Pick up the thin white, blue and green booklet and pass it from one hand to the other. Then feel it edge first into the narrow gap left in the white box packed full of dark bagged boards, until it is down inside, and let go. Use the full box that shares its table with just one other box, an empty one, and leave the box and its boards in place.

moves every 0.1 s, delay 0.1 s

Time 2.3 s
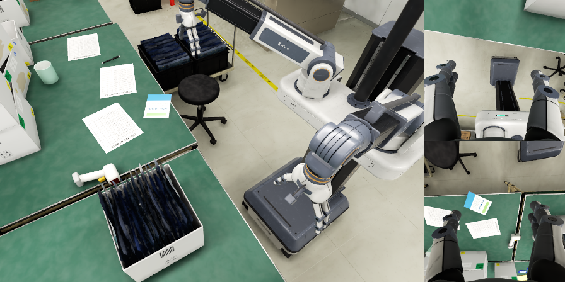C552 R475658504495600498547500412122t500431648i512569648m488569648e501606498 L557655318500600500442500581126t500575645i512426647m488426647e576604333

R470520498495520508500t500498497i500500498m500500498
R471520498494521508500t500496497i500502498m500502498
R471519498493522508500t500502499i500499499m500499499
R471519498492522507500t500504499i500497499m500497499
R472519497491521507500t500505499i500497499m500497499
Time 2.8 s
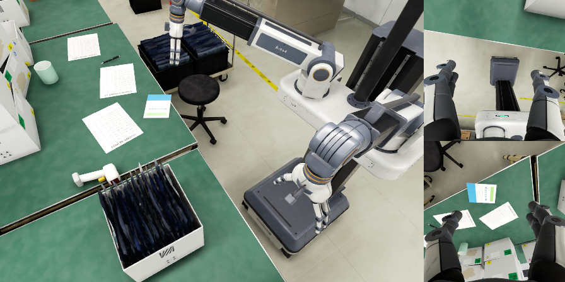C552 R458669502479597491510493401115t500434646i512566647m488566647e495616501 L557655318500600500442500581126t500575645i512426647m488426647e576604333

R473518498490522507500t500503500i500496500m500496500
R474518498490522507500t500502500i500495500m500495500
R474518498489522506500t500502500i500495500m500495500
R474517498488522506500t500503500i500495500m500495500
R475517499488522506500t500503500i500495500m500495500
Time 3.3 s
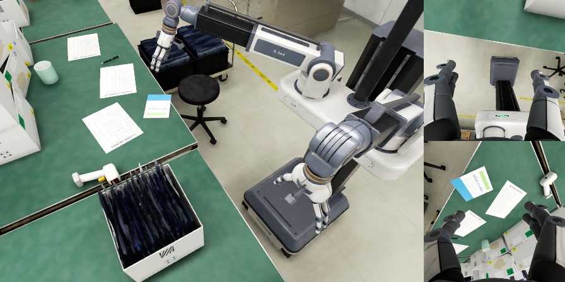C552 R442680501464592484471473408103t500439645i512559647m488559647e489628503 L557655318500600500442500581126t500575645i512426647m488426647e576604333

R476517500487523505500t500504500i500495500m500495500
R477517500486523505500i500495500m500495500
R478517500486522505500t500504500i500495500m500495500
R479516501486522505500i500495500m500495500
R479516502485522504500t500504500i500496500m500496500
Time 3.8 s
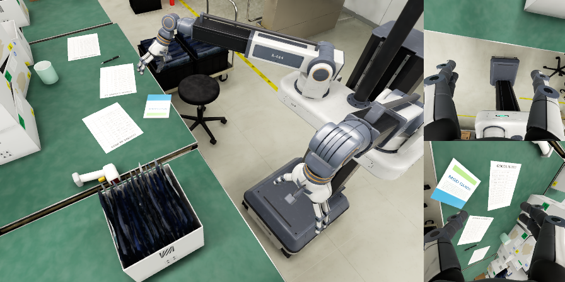C552 R428690500448583480441449437091t500444645i512552647m488552647e484640505 L557655318500600500442500581126t500575645i512426647m488426647e576604333

R480517502484522504500t500504500i500495500m500495500
R481516503483523504500t500505500i500496500m500496500
R482516504482523504500i500495500m500495500
R483516505482522504500t500504500i500496500m500496500
R484516505482522504500t500504500i500495500m500495500
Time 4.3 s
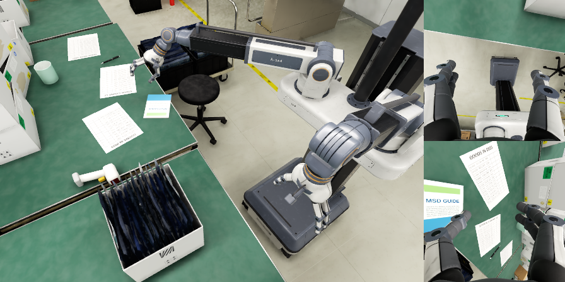C552 R417699502435573480428432485079t500450645i512545647m488545647e481653507 L557655318500600500442500581126t500575645i512426647m488426647e576604333

R485517506482522504500t500508500i500493500m500493500
R486517507481522504500t500503500i500496500m500496500
R487517508481521503500t500504500i500496500m500496500
R488518509481521503500t500505500i500496500m500496500
R489517510480522504500i500496500m500496500
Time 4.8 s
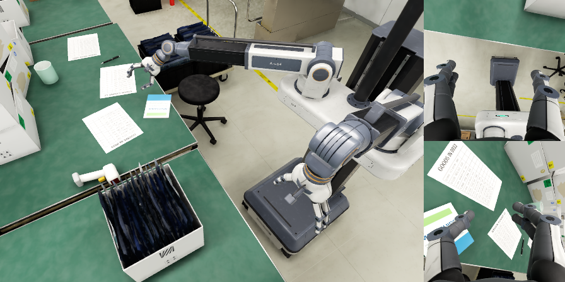C552 R408709506424563485437432538065t500456645i512539647m488539647e479667508 L557655318500600500442500581126t500575645i512426647m488426647e576604333

R491518511480521505500t500505500i500495500m500495500
R493519512480521505500t500505500i500495500m500495500
R494517512480520504500t500505500i500495500m500495500
R495516511482518504500t500505500i500496500m500496500
R497513508486514503500t500505500
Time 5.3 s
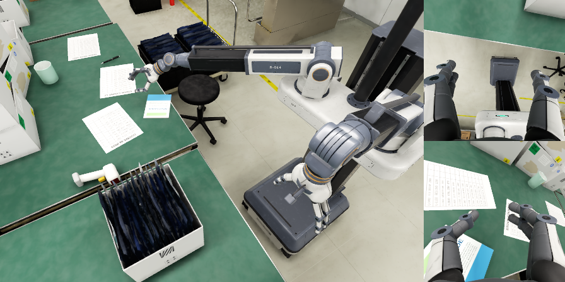C552 R403719512415553494465452580051t500464645i512532647m488532647e478681508 L557655318500600500442500581126t500575645i512426647m488426647e576604333

R498508505490510502500t500505499i500496499m500496499
R499503503495506501500t500512497i500490498m500490498
Rt500501500i500500501m500500501
R501498500500500500500i500503501m500503501
hold
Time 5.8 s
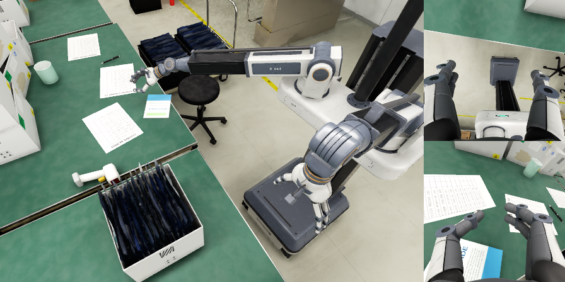C552 R401723515413550499477462590037t500472644i512527646m488527646e478687508 L557655318500600500442500581126t500575645i512426647m488426647e576604333

hold
R501500500 L501501500
R501506500e500509500 L501507500e500508500
R501515500e500517500 L502515500e500516501
R501521500e500523500 L502521500e501522500
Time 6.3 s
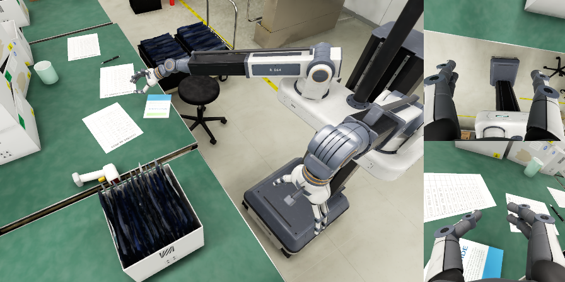C552 R401726515414550499477462590043t500469645i512530647m488530647e478688508 L557658318500600500442500581126t500575645i512426647m488426647e576606333

R501525500e500526500 L501525500e500526500
R501525500e500527500 L501527500e500527500
R501522500e500524500 L501523500e500524500
R501519500e500522500 L501520500e500521500
R501520500e500522500 L501520500e500522500
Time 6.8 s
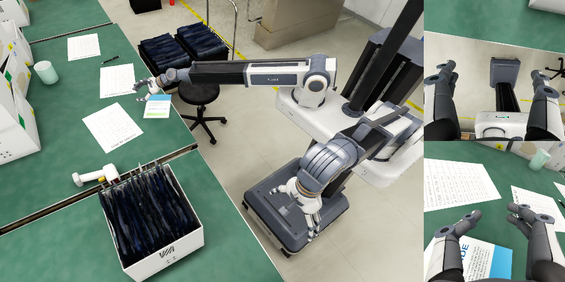C552 R401739515413550499477462589043t500469645i512530647m488530647e478702508 L557671318500600500442500581126t500575645i512426647m488426647e576619333

R501520500e500522500 L501520500e500522500
R501516500e500519500 L502517500e501518500
R501508500e500511500 L502510500e500512500
hold
hold
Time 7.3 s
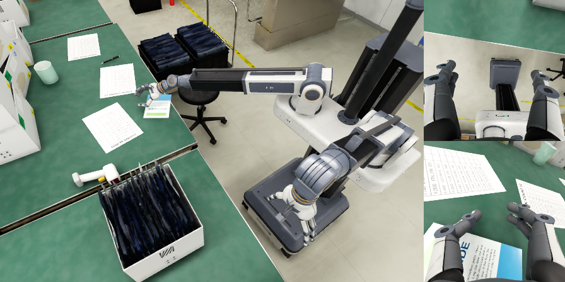C552 R401748515413550499477462590043t500469645i512530647m488530647e478712508 L557680318500600500442500581126t500575645i512426647m488426647e576629333

L501499500
hold
hold
R501500500
R502502500
R503503500
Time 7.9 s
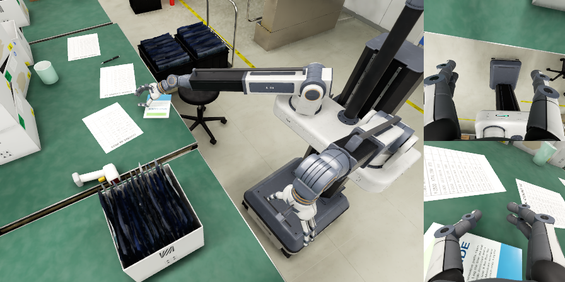C552 R401748515414550499477462589043t500469645i512530647m488530647e478712508 L557680318500600500442500581126t500575645i512426647m488426647e576629333

R503503501
R503503501
R503504500
R503504500
R503504500
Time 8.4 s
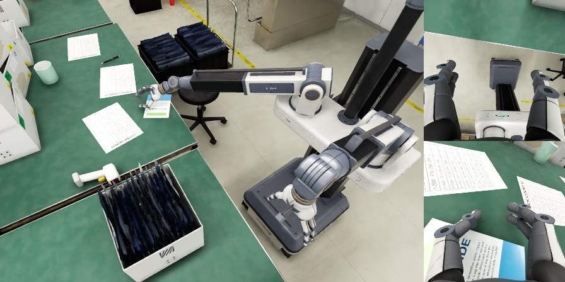C552 R403751515413550499477462589043t500469645i512530647m488530647e479714508 L557680318500600500442500581126t500575645i512426647m488426647e576629333

R503504500
R502504500
R502504500
R502504500
R502504500
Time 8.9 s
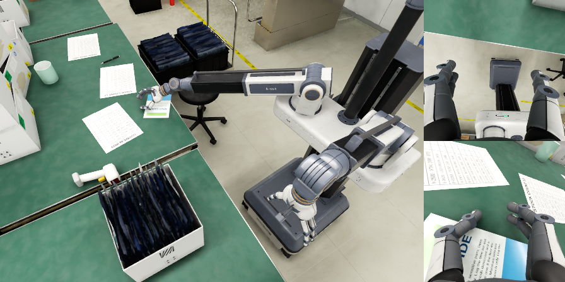C552 R403754515414550499477462589043t500469645i512530647m488530647e480717508 L557680318500600500442500581126t500575645i512426647m488426647e576629333

R501504500
R501498500
hold
hold
hold
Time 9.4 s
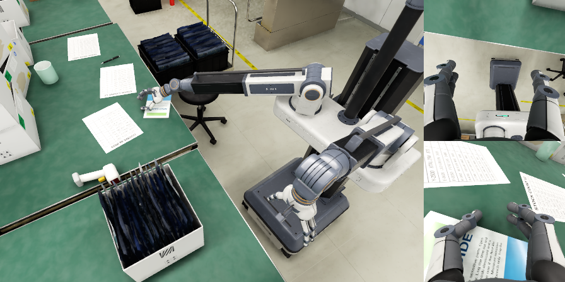C552 R404755515414550499477462590043t500469645i512530647m488530647e480718508 L557680318500600500442500581126t500575645i512426647m488426647e576629333

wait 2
R505498501
R509498503
R514498505
R517499506
R516499505
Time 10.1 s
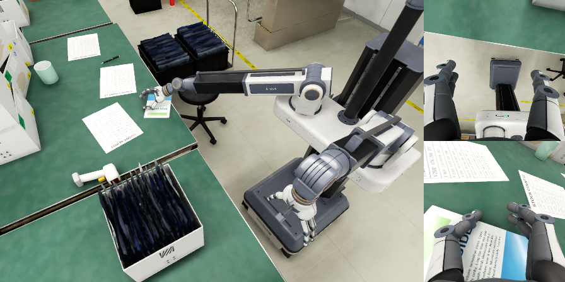C552 R408755517413550499477462589043t500469645i512530647m488530647e483718509 L557680318500600500442500581126t500575645i512426647m488426647e576629333

R511499504
R506499502
hold
Rt500499501
hold
R500498500t500501500i500499500m500499500
R499494500t500500499
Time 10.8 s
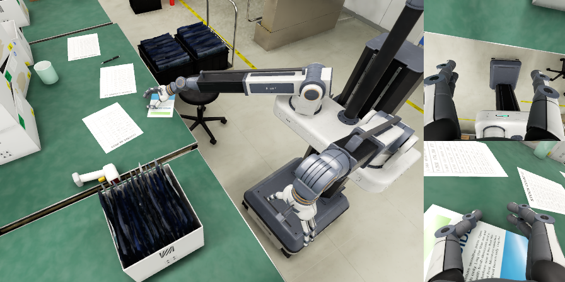C552 R412755518414550499477462590043t500470646i512530647m488530647e488717511 L557680318500600500442500581126t500575645i512426647m488426647e576629333

R500488501498501500500t500501500
R509486505491502500500i500499500m500499500
R519487511483503499500
R528491515477504497500
R532494517473504497500i500499500m500499500
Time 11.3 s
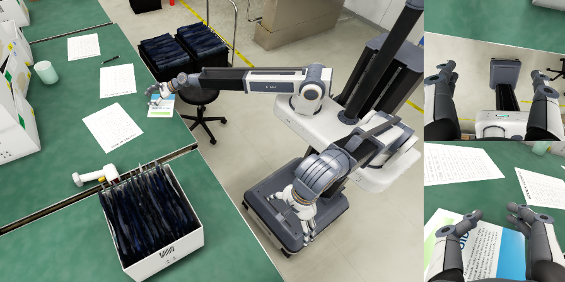C552 R415750520414551494479475594041t500470646i512529647m488529647e491713515 L557680318500600500442500581126t500575645i512426647m488426647e576629333

R534496518471504497500
R534496518471504497500
R533496518472504496500
R533496518472505496500t500501500
R534496518472505496500
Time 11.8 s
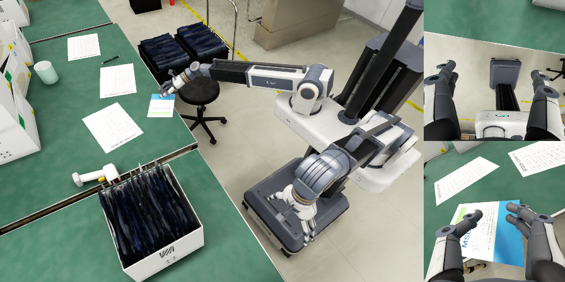C552 R433748529416548475487527595040t500471646i512528647m488528647e505713532 L557680318500600500442500581126t500575645i512426647m488426647e576629333

R534497517471504497500
R532498516471504497500
R529500515472504497500i500499500m500499500
R522505512472504496500
R515511508471505496500t500502500
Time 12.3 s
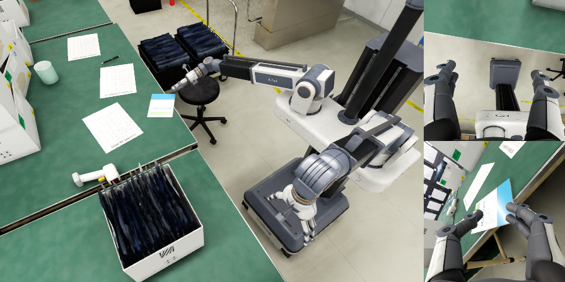C552 R450748538416536459497573569039t500471646i512528647m488528647e520718547 L557680318500600500442500581126t500575645i512426647m488426647e576629333

R508517504472505497500t500501500i500499500m500499500
R503520501472504497500t500501500
R500520500474504497500
R499518499478504497500
R499513499485502498500
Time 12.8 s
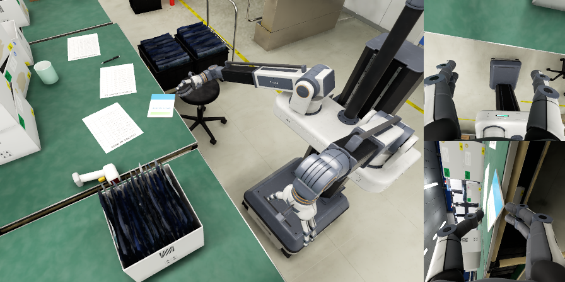C552 R454757541414518452507597523037t500473646i512527647m488527647e523736554 L557680319500600500442500581126t500575645i512426647m488426647e576629333

R499508499490501499500
R500503499
hold
R500499499500500500500
R500499500
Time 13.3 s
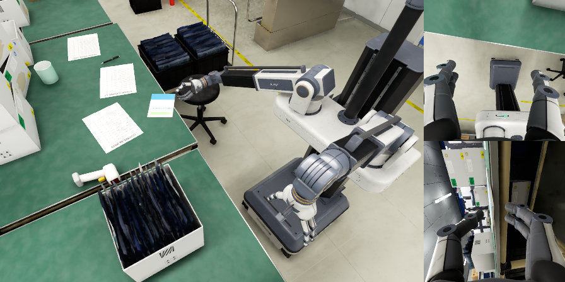C552 R453761540414511451510599506037t500473646i512527647m488527647e523743554 L557680318500600500442500581126t500575645i512426647m488426647e576629333

Rt500501500i500499500m500499500
R499498499
R497498498t500503500i500497500m500497500
R493498496t500504499i500497499m500497499
R491499494t500503500i500497500m500497500
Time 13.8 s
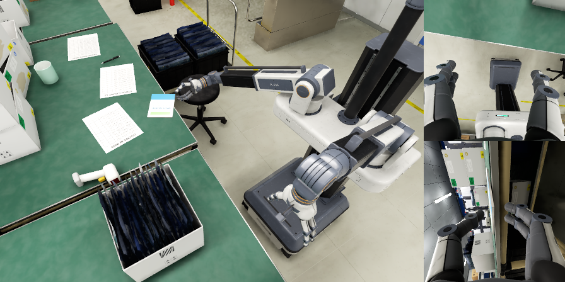C552 R452761540414511451510599506034t500474646i512525647m488525647e522743554 L557680318500600500442500581126t500575645i512426647m488426647e576629333

R489499493t500502500i500498500m500498500
R488499493t500506498i500496499m500496499
R488498493t500501500i500499500m500499500
R490498494t500503499i500497499m500497499
R493499496t500501501i500498501m500498501
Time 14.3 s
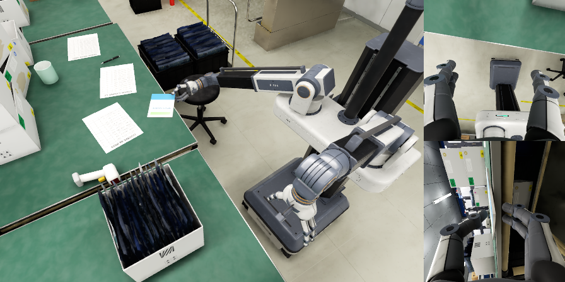C552 R446761536414511451510599506024t500480644i512521646m488521646e516743551 L557680318500600500442500581126t500575645i512426647m488426647e576629333

R496499497t500501500i500499500m500499500
Rt500506498i500495499m500495499
Rt500501500i500499500m500499500
Rt500504499i500497499m500497499
Rt500501502i500497501m500497501
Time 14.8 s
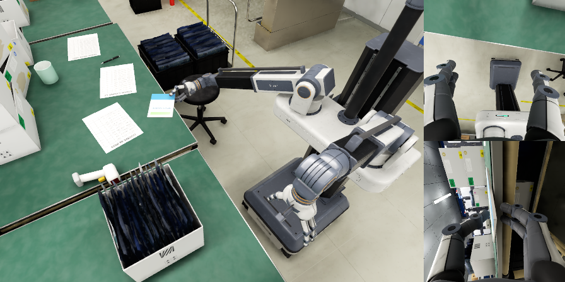C552 R444761535414511451510599506018t500483644i512518646m488518646e514743550 L557680318500600500442500581126t500575645i512426647m488426647e576629333

hold
Rt500502501i500497501m500497501
Rt500505500i500495500m500495500
Rt500505500i500495500m500495500
Rt500505500i500495500m500495500
